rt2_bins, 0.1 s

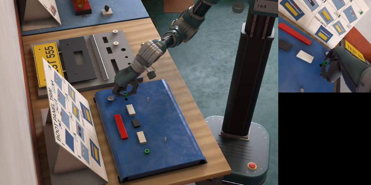R 390 -485 54, 0 1 -100, 45 -89 -1, 5, tips 17 32 106, 18 61 108, 6 44 68, -10 42 60, -21 40 55. Base. Camera 1623 -112 1271, -71 -18 -68, -26 97 1

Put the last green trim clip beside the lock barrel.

0 128 129 126 126 126 128 248 128 128 128 128 128 128 128 128 128 128 128 128 128 128 128 128 128 128
